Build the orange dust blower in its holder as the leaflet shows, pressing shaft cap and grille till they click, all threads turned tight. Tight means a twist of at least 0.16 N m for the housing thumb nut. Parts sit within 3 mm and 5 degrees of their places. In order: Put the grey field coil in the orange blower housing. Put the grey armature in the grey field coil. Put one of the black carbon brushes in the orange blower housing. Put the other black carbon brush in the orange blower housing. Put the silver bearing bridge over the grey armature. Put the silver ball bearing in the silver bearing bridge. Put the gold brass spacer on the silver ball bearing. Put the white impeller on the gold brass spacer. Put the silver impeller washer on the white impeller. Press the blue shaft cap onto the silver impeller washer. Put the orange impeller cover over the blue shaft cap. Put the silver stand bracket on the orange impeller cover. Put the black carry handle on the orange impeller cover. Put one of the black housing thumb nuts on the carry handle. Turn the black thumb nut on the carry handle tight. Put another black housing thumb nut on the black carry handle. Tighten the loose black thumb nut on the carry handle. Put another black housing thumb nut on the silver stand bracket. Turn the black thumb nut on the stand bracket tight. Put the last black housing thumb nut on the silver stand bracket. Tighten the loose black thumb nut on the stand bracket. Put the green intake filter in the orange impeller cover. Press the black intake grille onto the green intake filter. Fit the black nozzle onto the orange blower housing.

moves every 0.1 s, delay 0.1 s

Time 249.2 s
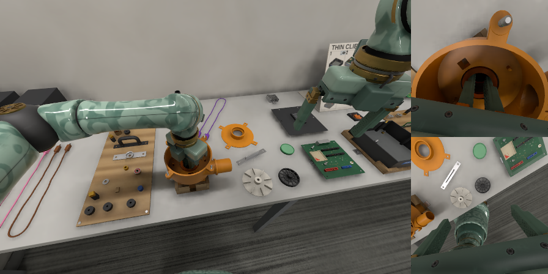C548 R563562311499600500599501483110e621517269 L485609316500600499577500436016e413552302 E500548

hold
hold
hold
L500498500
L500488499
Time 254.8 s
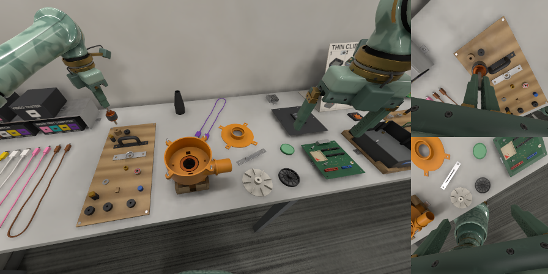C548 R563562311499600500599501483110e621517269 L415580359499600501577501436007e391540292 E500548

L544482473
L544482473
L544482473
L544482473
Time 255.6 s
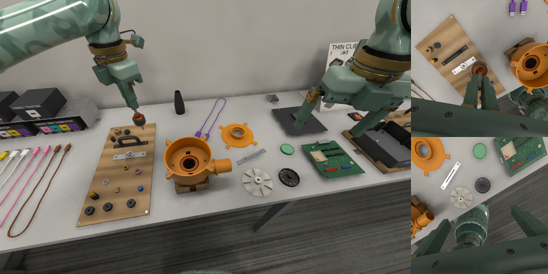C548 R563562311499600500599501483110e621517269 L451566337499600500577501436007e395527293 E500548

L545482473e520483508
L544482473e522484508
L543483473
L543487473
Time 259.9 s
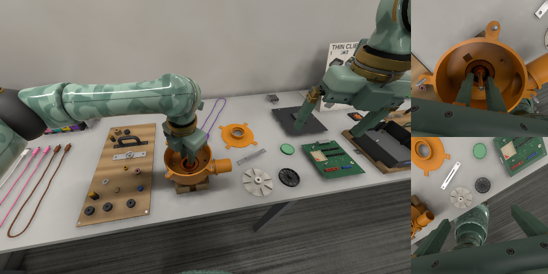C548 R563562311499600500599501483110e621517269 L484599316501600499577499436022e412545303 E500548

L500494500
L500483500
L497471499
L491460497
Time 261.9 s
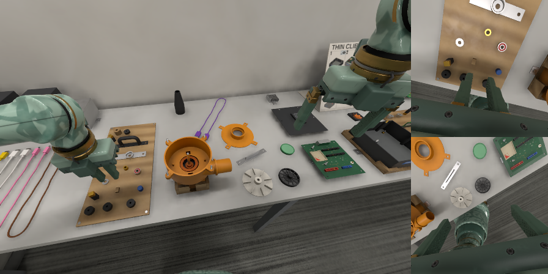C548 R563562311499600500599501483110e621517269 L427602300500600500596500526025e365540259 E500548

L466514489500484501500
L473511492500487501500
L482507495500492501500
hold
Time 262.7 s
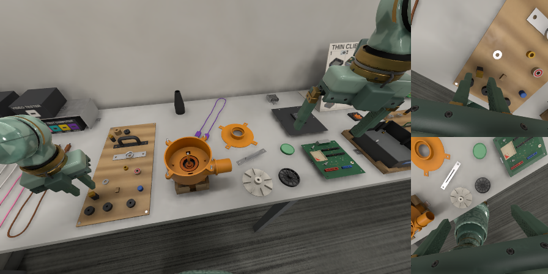C548 R563562311499600500599501483110e621517269 L413607296500600500588500548028e361542246 E500548

hold
L501500500
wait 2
L501508498500501500500
L501517497501502500500
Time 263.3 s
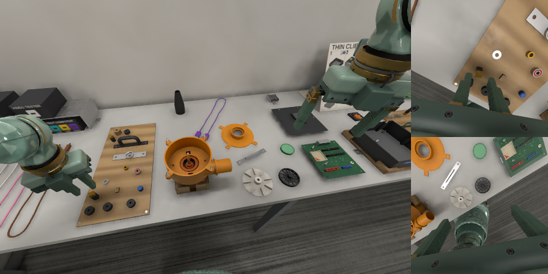C548 R563562311499600500599501483110e621517269 L413608296500600500588500548028e361542247 E500548

L500519498500502500500
L500516499
L500510500
hold
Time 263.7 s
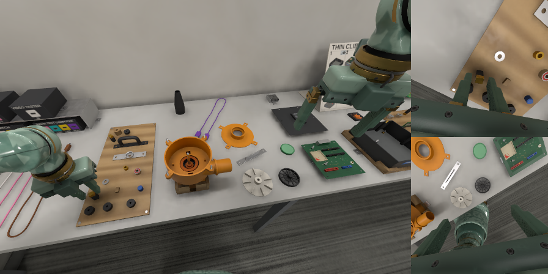C548 R563562311499600500599501483110e621517269 L413615295500600499589500546028e361544248 E500548

hold
L500499499501500500472
hold
hold
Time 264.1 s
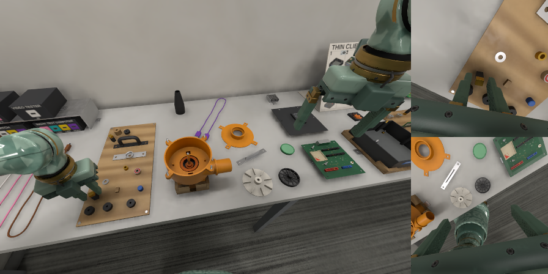C548 R563562311499600500599501483110e621517269 L413616296500600500589500546013e361544247 E500548

hold
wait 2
L501488500
L503476501
L513468505500502500500
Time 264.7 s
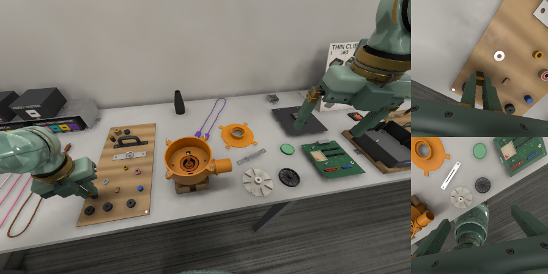C548 R563562311499600500599501483110e621517269 L414611296500600501589500546013e361543247 E500548

L524466510499503500500
L534471515499505500500
L540478518500506500500
L544481519500506500500
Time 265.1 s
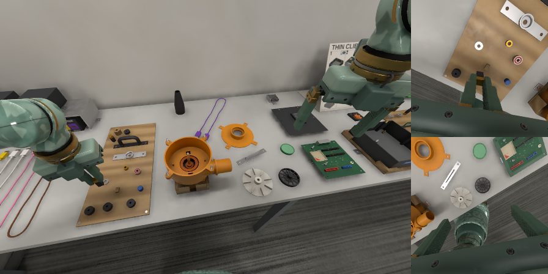C548 R563562311499600500599501483110e621517269 L427599302499600500592501540013e366540262 E500548

L544482518500506499500
L544482518500506499500
L543482519501506500500
L543482519501506500500
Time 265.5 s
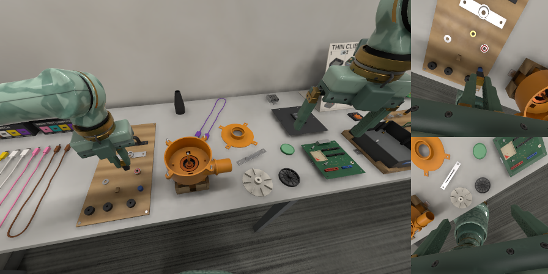C548 R563562311499600500599501483110e621517269 L446591310499600500595501532013e379535281 E500548

L544481518500506499500
L543481518500506499500
L543482519501506499500
L544482519501506499500
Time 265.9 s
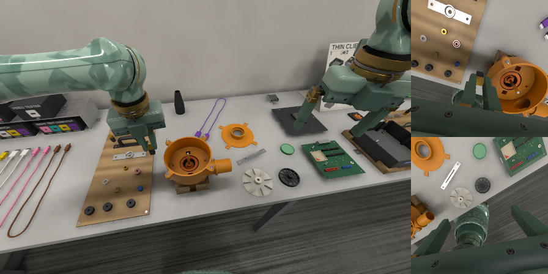C548 R563562311499600500599501483110e621517269 L464583318499600500597501523013e396529294 E500548

L542484518501505499500
L538492516501505500500
L532504514501505500500
L519518509
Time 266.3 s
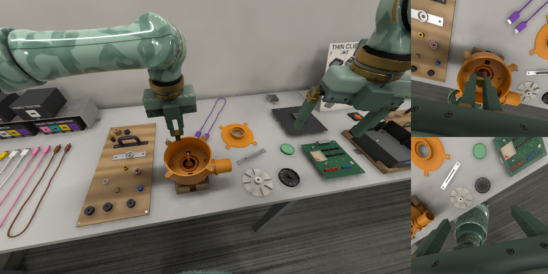C548 R563562311499600500599501483110e621517269 L481580325499600500599501515013e413526302 E500548

L507528504
L500529501
L499523499
L499512499
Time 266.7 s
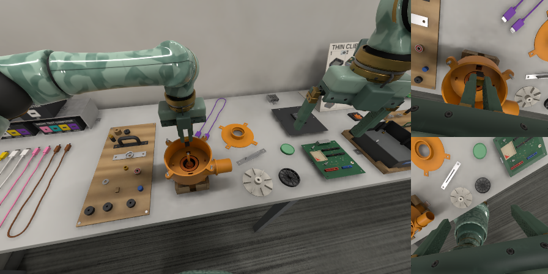C548 R563562311499600500599501483110e621517269 L483591326500600501599500515013e414534303 E500548

hold
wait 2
L500500500
L500501499
L500504498
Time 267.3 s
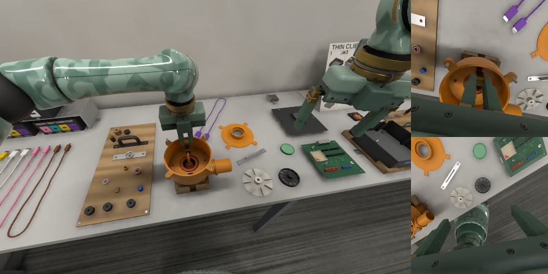C548 R563562311499600500599501483110e621517269 L483592326500600501599500515013e414535303 E500548

L500507498502500502500
L500509499504500506500
L501509499505500508500
L501508499505500506500
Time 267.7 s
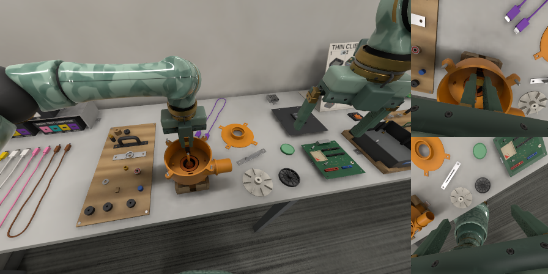C548 R563562311499600500599501483110e621517269 L483595326494600504599505515013e417534304 E500548

L500507499
L499506499501500501500
L500504499
hold
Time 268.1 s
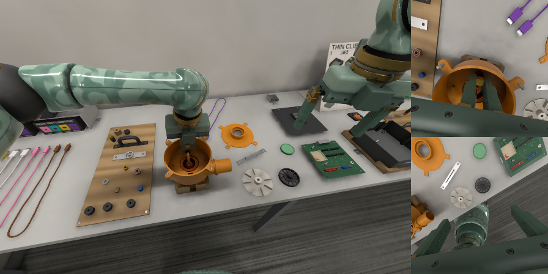C548 R563562311499600500599501483110e621517269 L483598326490599508598509515013e419535304 E500548

L502501499
hold
L502501498
hold
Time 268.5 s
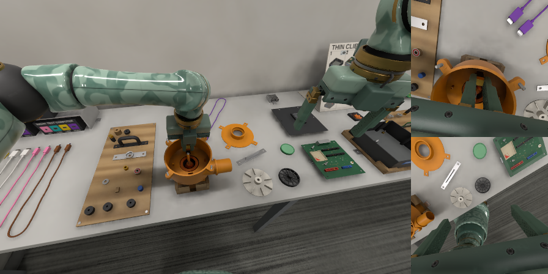C548 R563562311499600500599501483110e621517269 L484599326490599509598509515013e419535305 E500548

L502502498
hold
L500502499498500498500
L499502500496500495500
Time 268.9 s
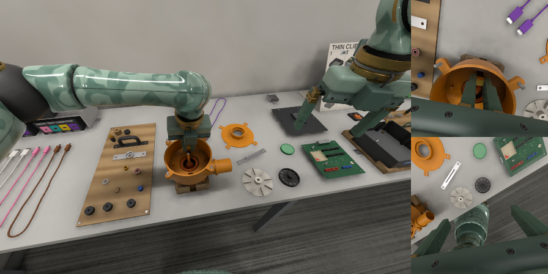C548 R563562311499600500599501483110e621517269 L484599325490599508599508515013e419535305 E500548

L499503500495500494500
L498504501495500493500
L498504501496500495500e490513497
L498503500498500497500
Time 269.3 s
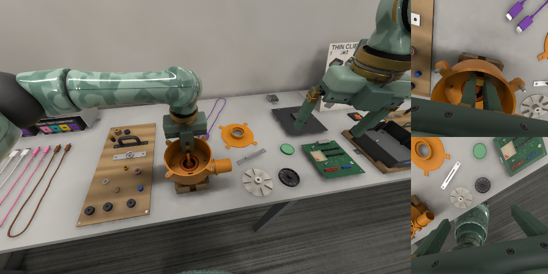C548 R563562312499600500599501483110e621517269 L483599326500600501599500515013e414539304 E500548

L499503500
hold
hold
L499508500
L499513499
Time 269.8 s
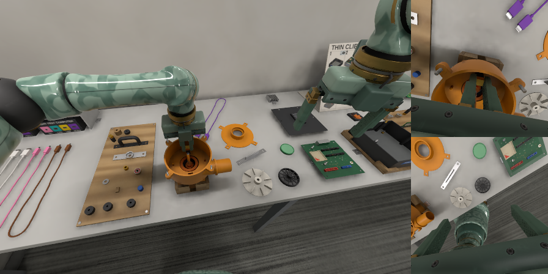C548 R563562312499600500599501483110e621517269 L483600326500600501599499515013e414540304 E500548

L499516499
L499517499
L499518499
L499517499
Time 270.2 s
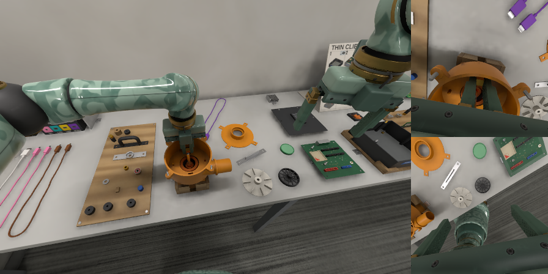C548 R563562312499600500599501483110e621517269 L483604326501600501599499515013e414543304 E500548

L499513499
hold
hold
L500506499
L500501499500500500510
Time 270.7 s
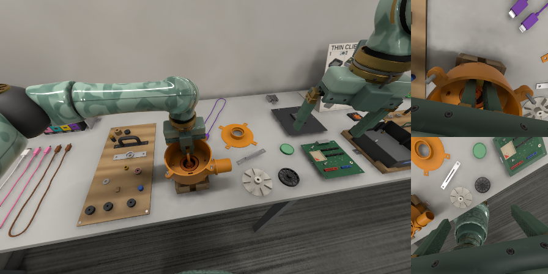C548 R563562312499600500599501483110e621517269 L483604326500600501599499515013e414543304 E500548

L500500499
hold
hold
L500497500
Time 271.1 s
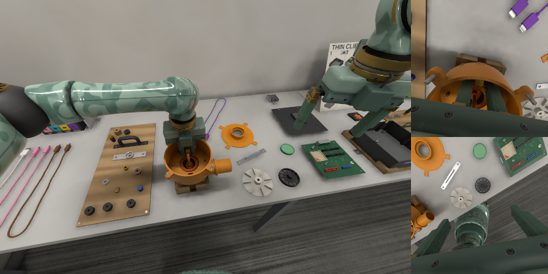C548 R563562311499600500599501483110e621517269 L483604326500600501599499515023e414543303 E500548

L500488500
L500476500
L499463500
L494456500500501500500
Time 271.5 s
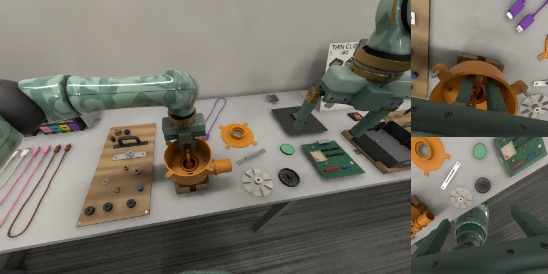C548 R563562311499600500599501483110e621517269 L483597326500600502599499515023e413537303 E500548

L479465503500504500500
L463479506499508500500
L454492507499510500500e465506486
L450499507500510500503
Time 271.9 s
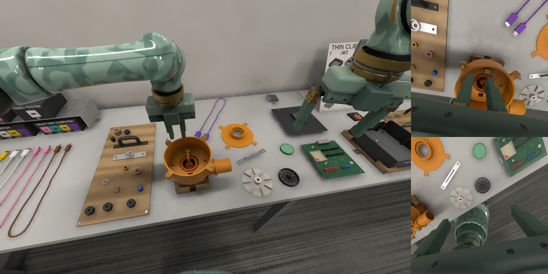C548 R563562312499600500599501483110e621517269 L472584328501600501600499507023e402532299 E500548

L449503507500510501500
L449503507499510501500
L450503507499510501500
L450503508500510500500
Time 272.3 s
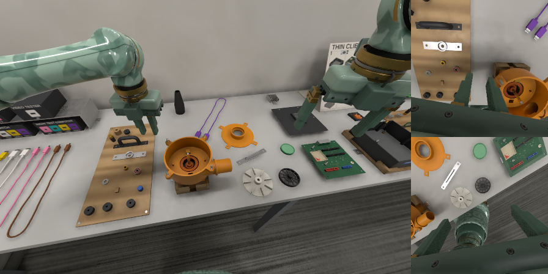C548 R563561311499600500599501483110e621517269 L450585331501600501600499491026e388536290 E500548

L450503508500510500500
L450503509500510501500
L451503513500511501500
L454503518500511501500
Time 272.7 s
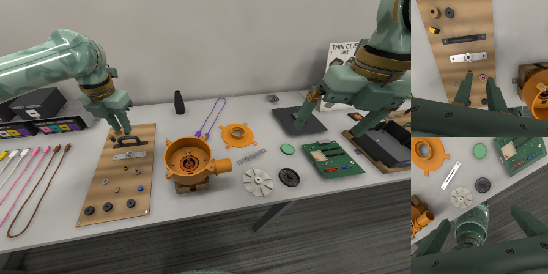C548 R563561311499600500599501483110e621517269 L429586335501600500597499476026e379539281 E500548

L457504524500510501500
L460506529500510501503
L465513530500511501500
L470522529501510501500
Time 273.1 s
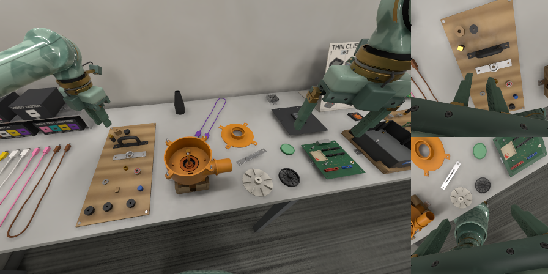C548 R563561311499600500599501483110e621517269 L411589346500600499592499461029e380543282 E500548

L480533521501506501500
L490539511
L496534504
L500524501
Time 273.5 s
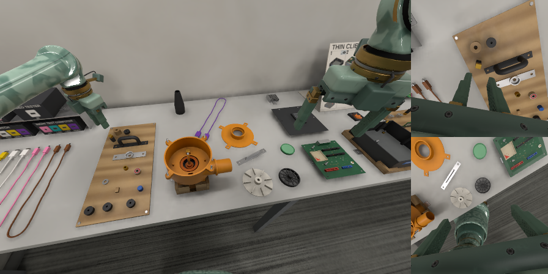C548 R563561311499600500599501483110e621517269 L403603354500600499589500454029e383550284 E500548

L501512500
hold
L501500500
hold
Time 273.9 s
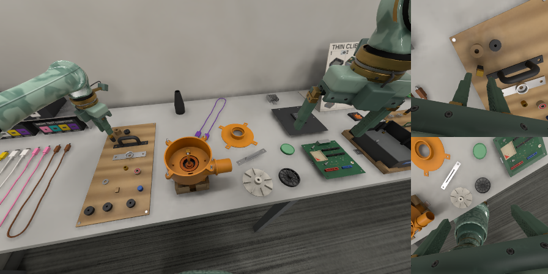C548 R563561311499600500599501483110e621517269 L403608354500600500589500454029e383552284 E500548

L501501500
L501508500500501500500
L501515500
L500517500500501500500
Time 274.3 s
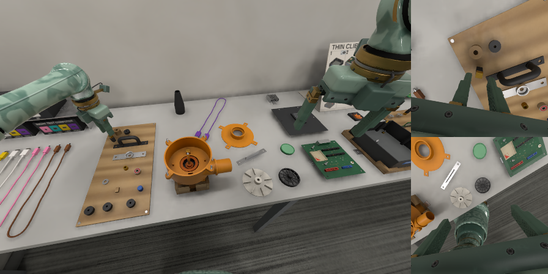C548 R563562311499600500599501483110e621517269 L404611354500600500589500454029e384554285 E500548

L500515500
L500509500
hold
hold
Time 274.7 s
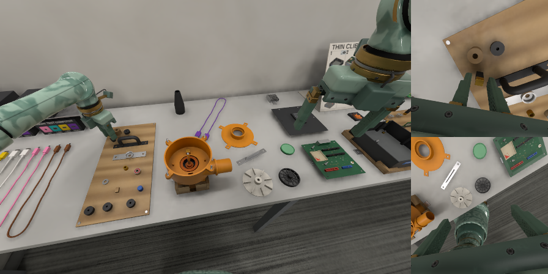C548 R563562311499600500599501483110e621517269 L404616355500600500588500453029e385556285 E500548

L500499499500500500471
hold
hold
hold
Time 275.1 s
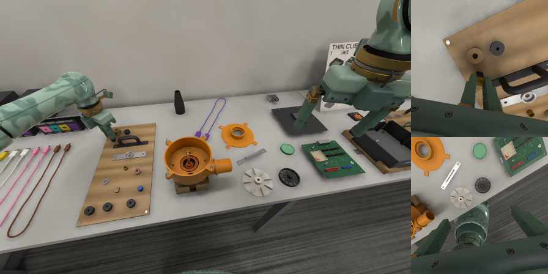C548 R563562311499600500599501483110e621517269 L404616354500600500588500453013e385556285 E500548

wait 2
L501487499
L503473498
L510461495500499500500
L518457489500497500500
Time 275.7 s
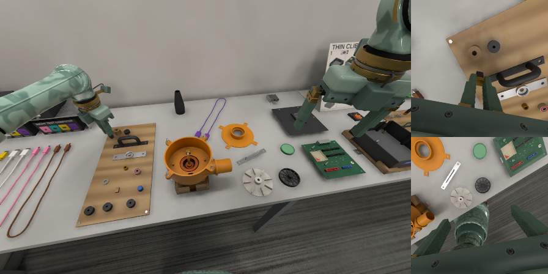C548 R563562311499600500599501483110e621517269 L405606354500600500589500454013e383551284 E500548

L530463482500494500500
L539474477499491499500
L544481474499489499500
L546485473499489499500
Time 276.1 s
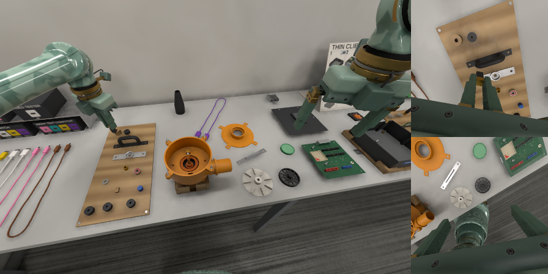C548 R563562311499600500599501483110e621517269 L420593345500600501594501465013e381544283 E500548

L548487472499490499500
L548487472499490500500
L547487472499490500500
L548487472499490499500
